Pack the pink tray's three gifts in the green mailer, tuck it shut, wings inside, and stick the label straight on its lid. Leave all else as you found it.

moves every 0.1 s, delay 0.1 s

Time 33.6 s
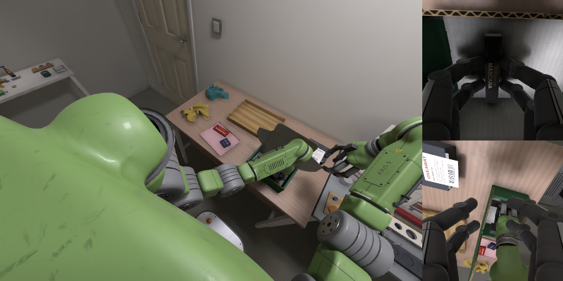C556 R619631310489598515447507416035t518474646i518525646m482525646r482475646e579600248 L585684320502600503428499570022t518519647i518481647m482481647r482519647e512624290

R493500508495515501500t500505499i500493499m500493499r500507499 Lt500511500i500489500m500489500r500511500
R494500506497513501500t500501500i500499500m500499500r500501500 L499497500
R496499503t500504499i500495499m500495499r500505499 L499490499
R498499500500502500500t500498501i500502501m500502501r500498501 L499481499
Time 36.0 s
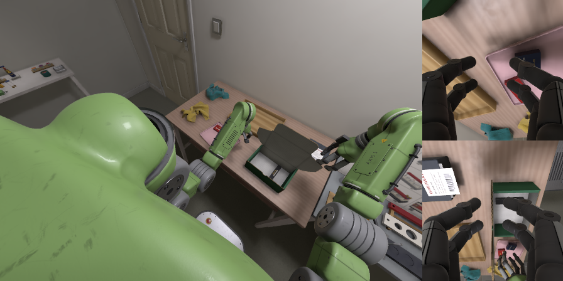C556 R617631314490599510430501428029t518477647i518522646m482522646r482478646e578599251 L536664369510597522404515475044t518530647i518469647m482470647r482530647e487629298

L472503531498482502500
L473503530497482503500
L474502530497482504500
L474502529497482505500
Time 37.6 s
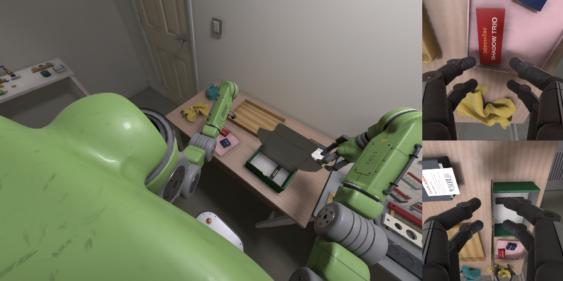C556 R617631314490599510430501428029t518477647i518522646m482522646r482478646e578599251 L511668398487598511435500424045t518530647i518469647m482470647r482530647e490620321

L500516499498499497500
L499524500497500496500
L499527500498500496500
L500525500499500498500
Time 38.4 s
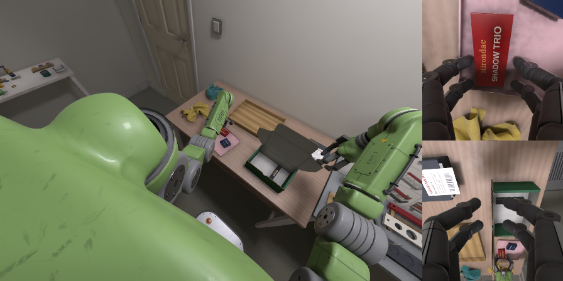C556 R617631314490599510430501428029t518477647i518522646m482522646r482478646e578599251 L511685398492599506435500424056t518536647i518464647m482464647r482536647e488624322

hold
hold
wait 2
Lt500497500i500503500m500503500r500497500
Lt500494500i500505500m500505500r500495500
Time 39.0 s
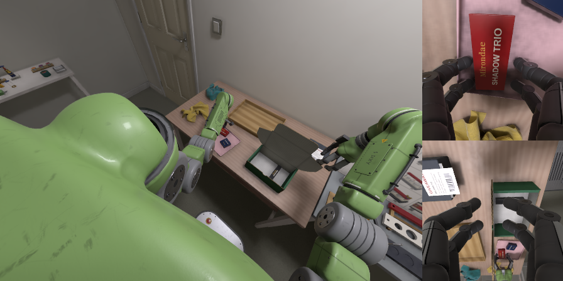C556 R617631314490599510430501428029t518477647i518522646m482522646r482478646e579599251 L511685398492599507435500424055t518535647i518464647m482464647r482535647e488624322

Lm500505500r500495500
Lt500494500i500505500m500505500r500495500
Lt500494500i500505500m500505500r500494500
Lt500494500i500505500m500505500r500494500
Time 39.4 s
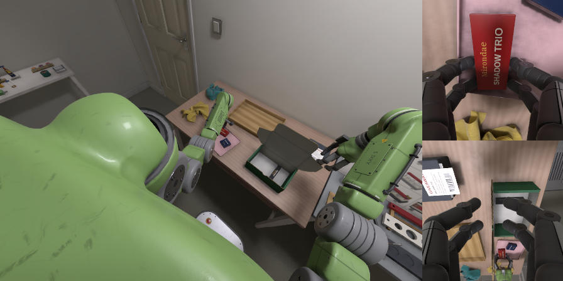C556 R617631314490599510430501428029t518477647i518522646m482522646r482478646e578599251 L511685398492599507435500424044t518528647i518469647m482470647r482530647e488624322

Lt500498500i500501500m500502500r500498500
Lt500495498i500507498m500507498r500494498
L500499499t500495498i500508498m500509498r500493498
L500491499
L500481498
L502468494501502499500m500507498
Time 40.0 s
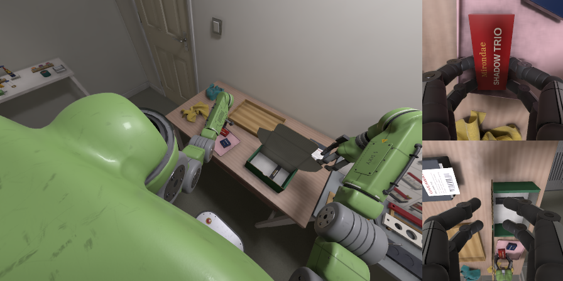C556 R617631314490599510430501428029t518477647i518522646m482522646r482478646e578599251 L511683398492599507435500424041t518527647i518470646m482471647r482528647e488623321

L506461488502506499500
L511467479504511498500
L515478472505515497500
L517487468505518496500
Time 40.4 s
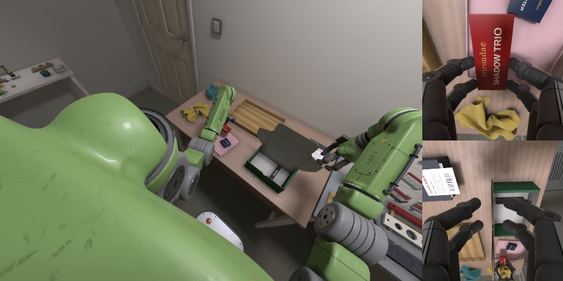C556 R617631314490599510430501428029t518477647i518522646m482522646r482478646e578599251 L514670392496599512427505432041t518527647i518470646m482471646r482528647e487625313

L518491468505518496500
L517493468505518497500
L518493468505518497500
L519493467504519498500
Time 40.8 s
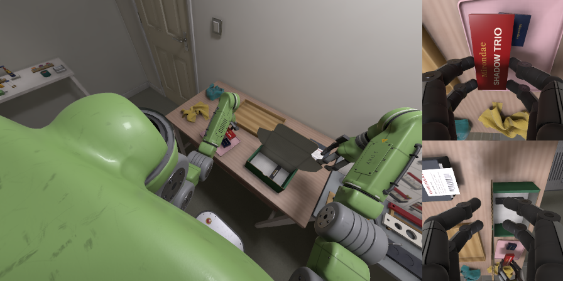C556 R617631314490599510430501428029t518477647i518522646m482522646r482478646e579599251 L522666380505598520412514454041t518527647i518470646m482471646r482528647e485630300

L519493466503519499500
L518492466502519500500
L519492466502519500500
L520493467502519500500
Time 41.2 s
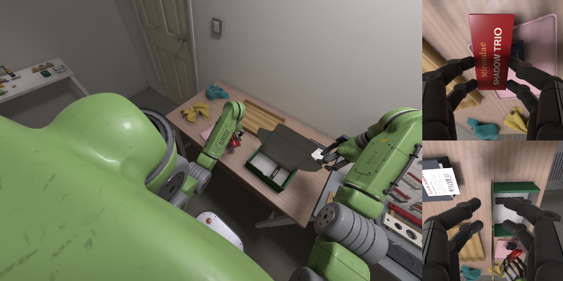C556 R617631314490599510430501428029t518477647i518522646m482522646r482478646e579599251 L531663366512597523403516481041t518527647i518470646m482471646r482528647e483632291

L522494469502519500500
L525496473501519501500
L528498476501519502500
L532500480500519503500
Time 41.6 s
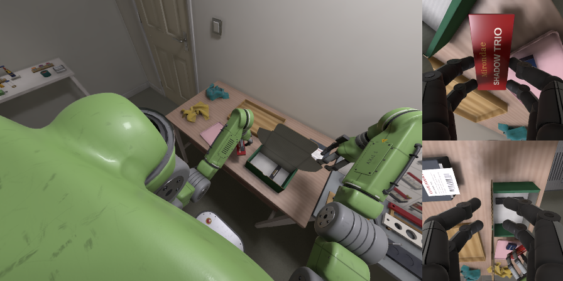C556 R617631314490599510430501428029t518477647i518522646m482522646r482478646e579599251 L541661353517596521402515510041t518527647i518470646m482471646r482528647e484632287

L534501482499519504500
L535502483499518504500
L535502484499518504500
L535502484499518505500
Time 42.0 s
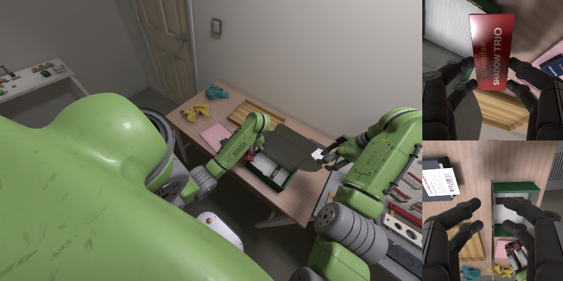C556 R617631314490599510430501428029t518477647i518522646m482522646r482478646e578599251 L556662346516597516407509536041t518527647i518470646m482471646r482528647e492629290

L534502484498518506500
L534502484498518506500
L533501485498517505500
L527501488499514504500
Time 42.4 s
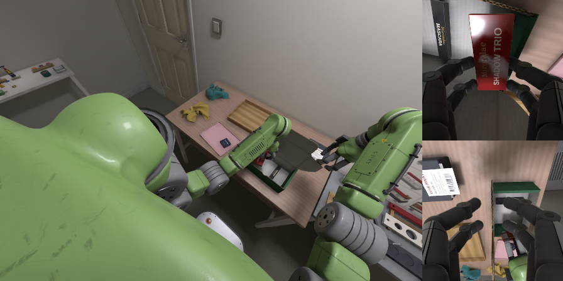C556 R617631314490599510430501428029t518477647i518522646m482522646r482478646e578599251 L571664339510599510420502559041t518527647i518470646m482471646r482528647e504624293

L520500491499511503500e518487504
L510499494
L502499497500502500500
hold
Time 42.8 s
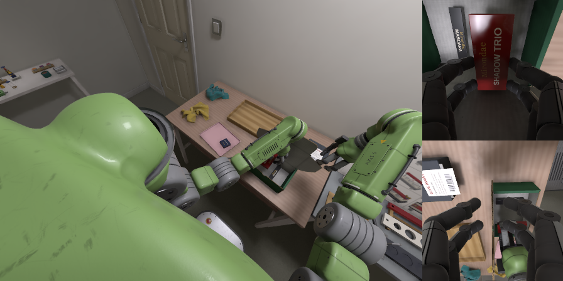C556 R616632314490599510430501428029t518477647i518522646m482522646r482478646e578600251 L578665336507599508428500569041t518527647i518470646m482471646r482528647e508622294

hold
L498506501e502508502
L498513501e500510501
L499523500
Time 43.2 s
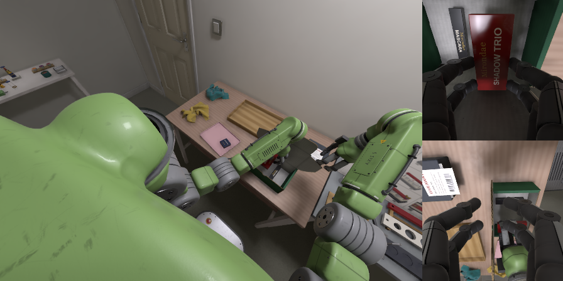C556 R617631314490599511430501428029t518477647i518522646m482522646r482478646e578599251 L578666336507599508428500570041t518527647i518470646m482471646r482528647e508623294

L499530500
L498534499
L499532499
L499525499
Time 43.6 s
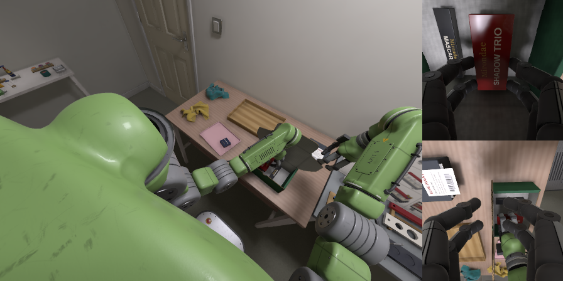C556 R617630314490599511430501428029t518477647i518522646m482522646r482478646e578598251 L578678336507599508428500570041t518527647i518470646m482471646r482528647e507627293

L499516499
L499507499
hold
hold
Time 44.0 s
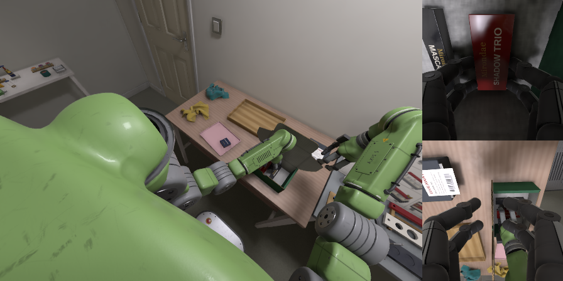C556 R617631314490599510430501428029t518477647i518522646m482522646r482478646e578598251 L578685336507599508428500570041t518527647i518470646m482471646r482528647e506629293

L499499500
hold
Lt500497499i500503499m500504499r500496499
L499500499t500499500i500501500m500501500r500499500
Lt500501500i500499500m500499500r500501500
L499500499t500502500i500498500m500498500r500502500
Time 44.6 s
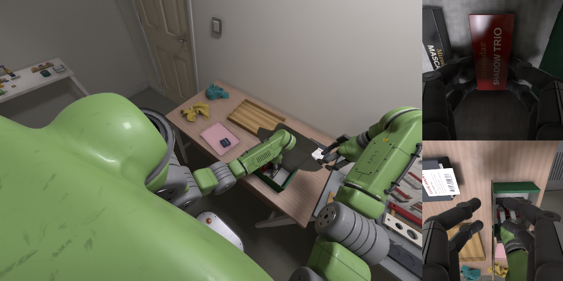C556 R617631314490599510430501428029t518477647i518522646m482522646r482478646e578598251 L578685336507599508428500570043t518528647i518469646m482470647r482529647e506629293

Lt500503500i500498500m500498500r500502500
Lt500503500i500497500m500497500r500503500
L499499500t500509500i500492500m500492500r500508500
Lt500509500i500492500m500492500r500509500
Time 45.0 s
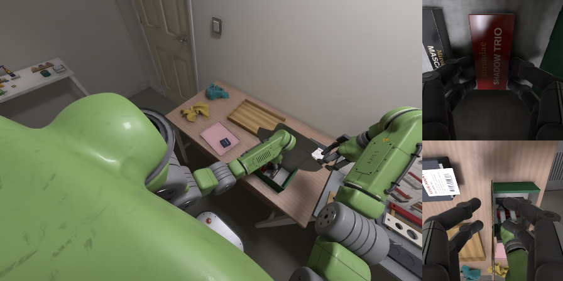C556 R617631314490599510430501428029t518477647i518522646m482522646r482478646e578598251 L578685336507599508428500570052t518533647i518465646m482466647r482533647e506629293

L499494500i500495500
L499486499
L499474499m500499500
L499462499499500500500
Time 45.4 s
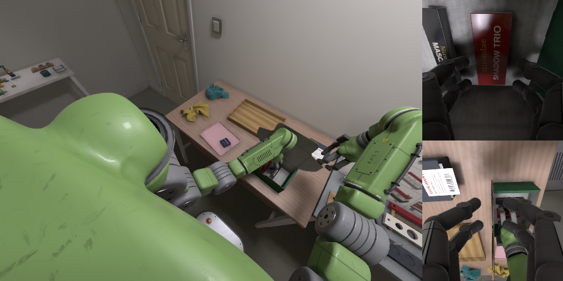C556 R617631314490599510430501428029t518477647i518522646m482522646r482478646e578598251 L578679336508599508428500570063t518539647i518460646m482460647r482539647e506627293

L495454502500500499500
L486454506502502497500
L472466511504504495500
L457484517507505492500
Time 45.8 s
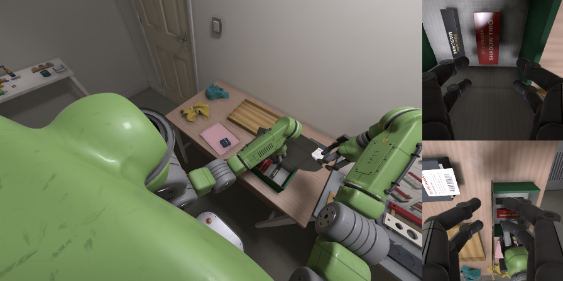C556 R616631314490599510430501428029t518477647i518522646m482522646r482478646e578598251 L572662339513599510430501572063t518540647i518460646m482460647r482540647e502624293

L449497521508506492500
L447501522507506495500
L449502524506505499500
L451505527505505502500
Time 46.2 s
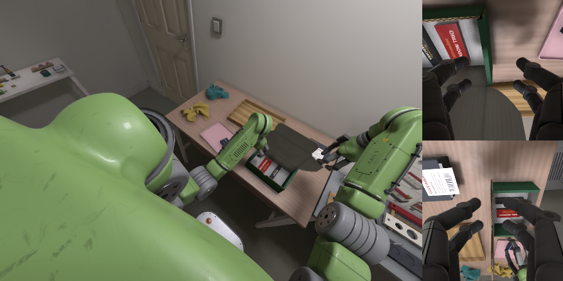C556 R617630314490599510430501428029t518477647i518522646m482522646r482478646e579598251 L552661348522596519437499577063t518540647i518460646m482460647r482540647e486631288

L454507530503506503500
L456508532500506503500
L456508533498506503500
L458508531497506503500
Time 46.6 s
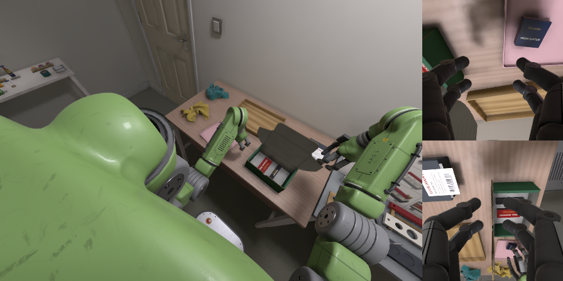C556 R617631314490599511430501428029t518477647i518522646m482522646r482478646e579598251 L532664362520596517444497583063t518540647i518460646m482460647r482540647e480631290

L466506526496505502500
L476504518496504501500
L486502510
hold
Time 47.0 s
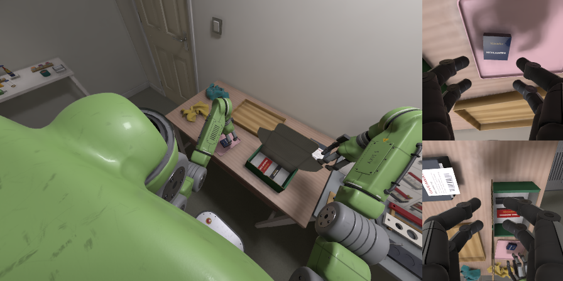C556 R617630314490599510430501428029t518477647i518522646m482522646r482478646e579598251 L521667370520597511449501586063t518540647i518460646m482460647r482540647e480629295

hold
L500499498
hold
hold
L500499499500501500500
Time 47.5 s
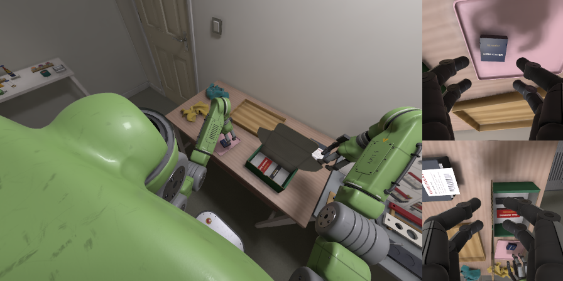C556 R617631314490599510430501428029t518477647i518522646m482522646r482478646e579598251 L521667370520597511449500586063t518540647i518460646m482460647r482540647e480629296

hold
L500499498500500500500
hold
hold
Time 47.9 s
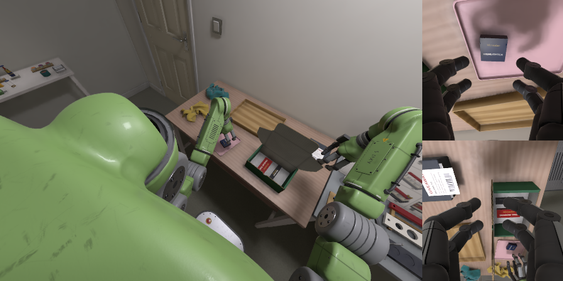C556 R617631314490599510430501428029t518477647i518522646m482522646r482478646e579598251 L521667370520597511450500586063t518540647i518460646m482460647r482540647e480629295

hold
L499505499
L499512499
L499521499
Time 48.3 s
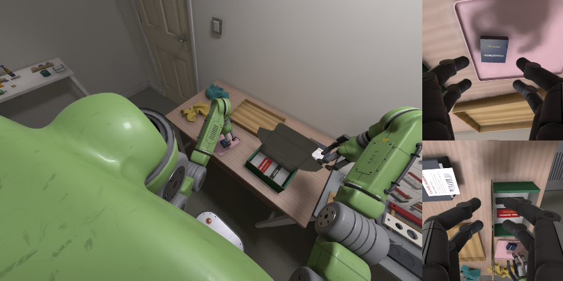C556 R617631314490599510430501428029t518477647i518522646m482522646r482478646e579598251 L521669370520597511450501586063t518540647i518460646m482460647r482540647e479630295

L499527499
L499527499
L499523499501501500500
L500518499
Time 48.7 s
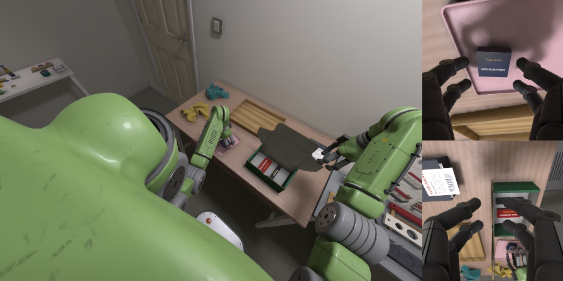C556 R617630314490599510430501428029t518477647i518522646m482522646r482478646e579598251 L521681370520597511450500587063t518540647i518460646m482460647r482540647e479633293

L500513499
L500507499
hold
L499500498
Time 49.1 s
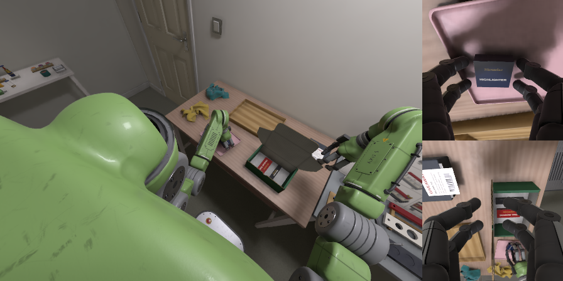C556 R617631314490599510430501428029t518477647i518522646m482522646r482478646e579598251 L521684370520597511450500587063t518540647i518460646m482460647r482540647e478634293

hold
Lt500497500i500503501m500503500r500497500
Lt500495500i500505500m500505500r500495500
Lt500495500
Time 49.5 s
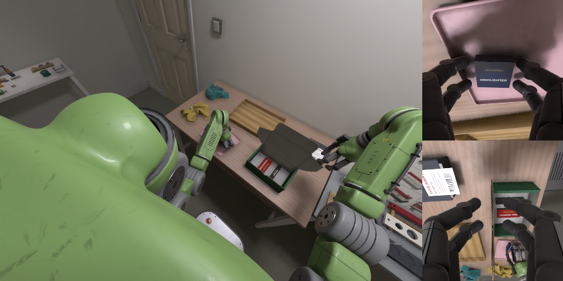C556 R617631314490599510430501428029t518477647i518522646m482522646r482478646e579598251 L521684370520597511450500587060t518537647i518461647m482462647r482538647e478634293

Lt500495500i500505500m500505500r500495500
Lt500495500i500505500m500505500r500495500
Lt500495500i500505500m500505500r500495500
Lt500494500i500505500m500505500r500494500
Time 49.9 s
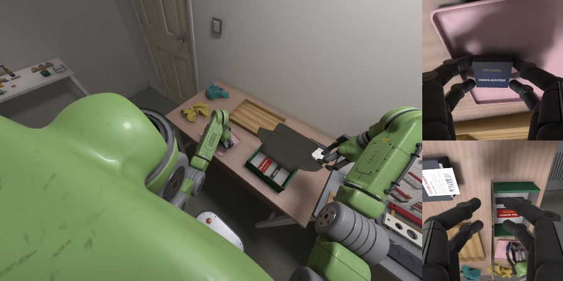C556 R617631314490599510430501428029t518477647i518522646m482522646r482478646e579598251 L521684370519597511450500587049t518532647i518466646m482467647r482532647e478634293

Lt500499500i500501500m500500499r500499500
Lt500496499i500505500m500506499r500494499
Lt500495498i500507499m500508498r500492498
L500499499
L500493500m500508499
L499483500i500507499
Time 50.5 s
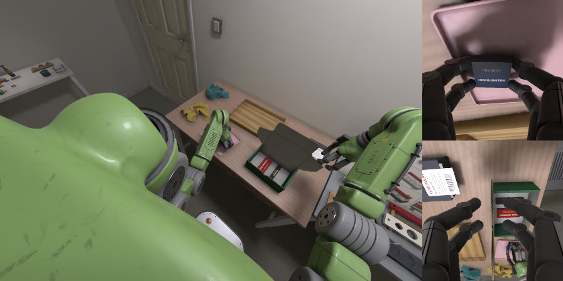C556 R617631314490599510430501428029t518477647i518522646m482522646r482478646e579598251 L521683370520597511450500587048t518531646i518467646m482468646r482531647e478634293

L499469500
L502459498500499500500
L511457491502498500500
L521463482504496499500
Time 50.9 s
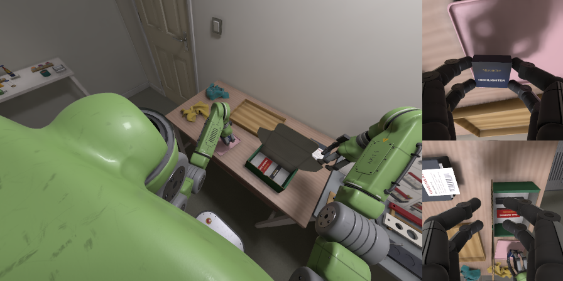C556 R617630314490599510430501428029t518477647i518522646m482522646r482478646e579598251 L522668369519597513449499586048t518531646i518467646m482468647r482531647e480631293

L532477474505494499500e504497487
L540490469505493498500e504501484
L542496467503494497500e505503486
L542498467501495496500
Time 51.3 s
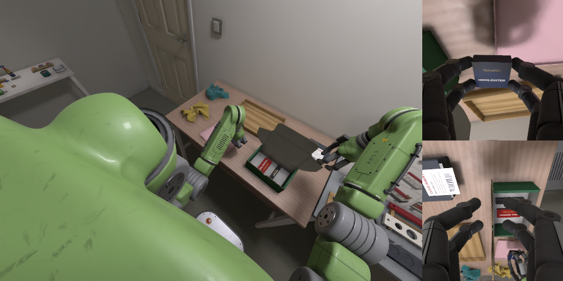C556 R617631314490599510430501428029t518477647i518522646m482522646r482478646e579598251 L538662357520596521441494581048t518531646i518467646m482468647r482531647e481631287

L542499468499495496500
L542499469497495497500
L543500469495495498500
L543501470495494500500
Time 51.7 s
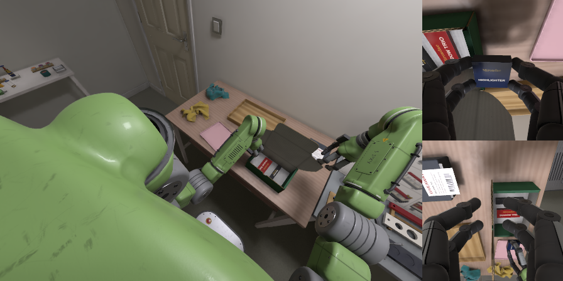C556 R617631314490599510430501428029t518477647i518522646m482522646r482478646e579598251 L557662344522596520435499576048t518531646i518467646m482468647r482531647e487631286

L540502471496494502500
L536501473497495503500
L527500479498496503500
L518499486498497502500
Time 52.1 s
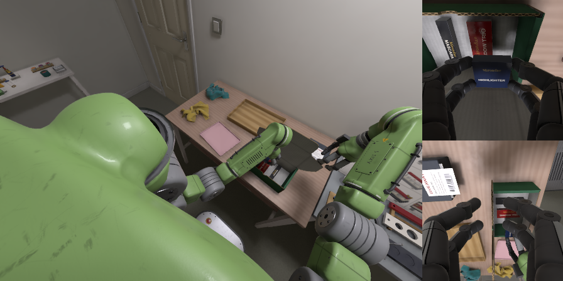C556 R617631314490599510430501428029t518477647i518522646m482522646r482478646e578598251 L572663333516597517429499570048t518531646i518467646m482468647r482531647e498628288

L508500493
hold
hold
hold
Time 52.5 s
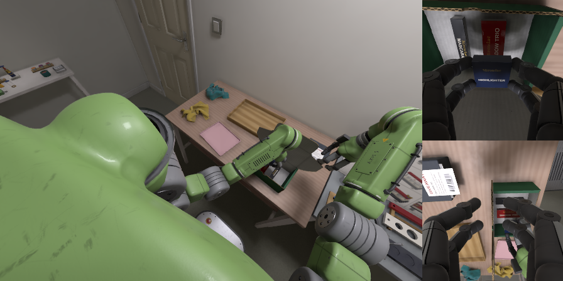C556 R617631314490599510430501428029t518477647i518522646m482522646r482478646e578598251 L574663331515598516428500569048t518531646i518467646m482468647r482531647e500628288

hold
hold
L499508500500500499500
L498518500
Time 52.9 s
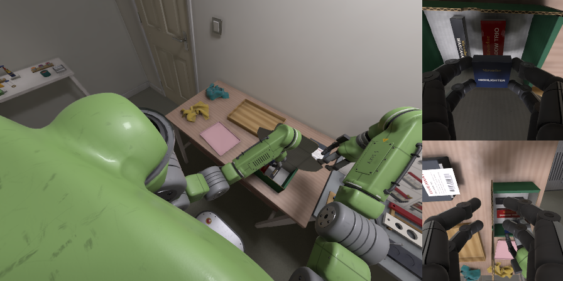C556 R617631314490599510430501428029t518477647i518522646m482522646r482478646e578598251 L574665331516597516428500569048t518531646i518467646m482468647r482531647e499628288

L497529500
L498535499
L499531499
L500522499
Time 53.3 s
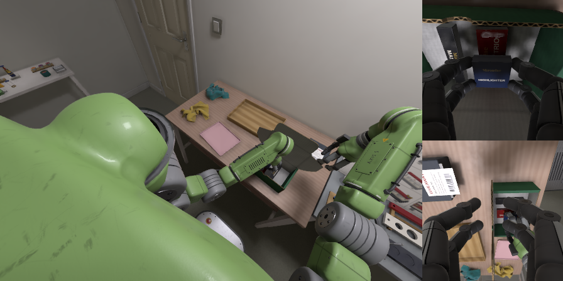C556 R617631314490599510430501428029t518477647i518522646m482522646r482478646e578598251 L574678331516597516428500569048t518531646i518467646m482468647r482531647e497633286

L499511499
hold
hold
L499499500500501500500
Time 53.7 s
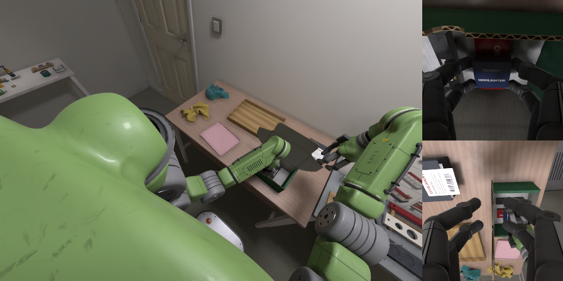C556 R617631314490599511430501428029t518477647i518522646m482522646r482478646e578598251 L574681331516597516428500569048t518531646i518467646m482468647r482531647e496634286

hold
hold
L500500499t500497500i500505499m500506499r500495499
Lt500499500i500502500m500502500r500498500
L499500499t500501500i500499500m500499500r500501500
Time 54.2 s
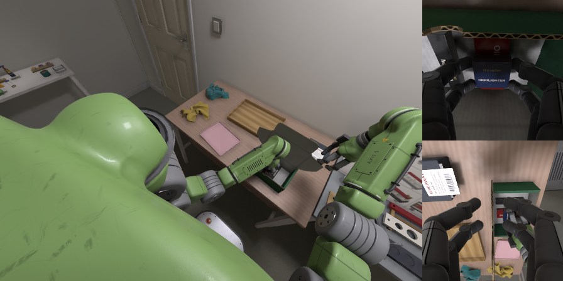C556 R617631314490599510430501428029t518477647i518522646m482522646r482478646e578598251 L574681331516597516429500570049t518532647i518466647m482467647r482532647e496634286

Lt500501500i500498500m500498500r500501500
Lt500502500i500498500m500498500r500502500
Lt500502500i500497500m500497500r500502500
Lt500506500i500494500m500495500r500506500
L499498500t500506500i500496500m500495500r500506500
L499493500
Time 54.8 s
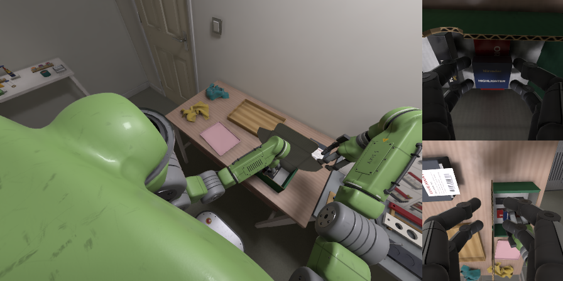C556 R617631314490599510430501428029t518477647i518522646m482522646r482478646e578598251 L574681331516597516429500570060t518538647i518461646m482462647r482537647e496634286

L499487499i500499500
L500477499
L500470500
L500466500
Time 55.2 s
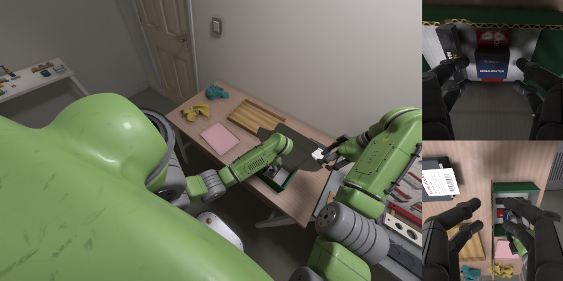C556 R617631314490599510430501428029t518477647i518522646m482522646r482478646e578598251 L574672331516597516429500570063t518539647i518460646m482461647r482539647e497631287

L499467499
L499474499
L499483499
L499492499
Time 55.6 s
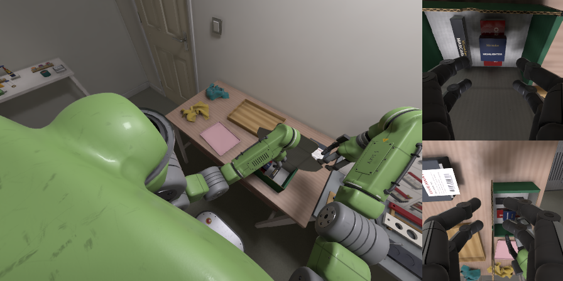C556 R617631314490599510430501428029t518477647i518522646m482522646r482478646e578598251 L574661331516597516429500570063t518539647i518460646m482461647r482539647e499628288

L499497500
hold
hold
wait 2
L495495502500505501500t500494500i500506500m500506500r500494500
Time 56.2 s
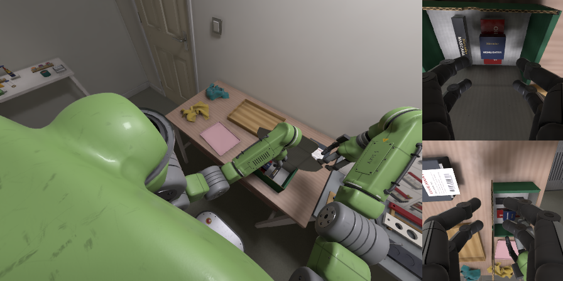C556 R617631314490599510430501428029t518477647i518522646m482522646r482478646e578598251 L574661331516597516429500570063t518539647i518460646m482461647r482539647e500627288

R498500499 L491490506500510501500t500489500i500511500m500511500r500489500
L487485509500514502500t500488500i500512500m500512500r500488500
R498499500 L485483511500517503500t500489500i500512500m500512500r500488500
L485482512500519503500t500491498i500513497m500513497r500487497
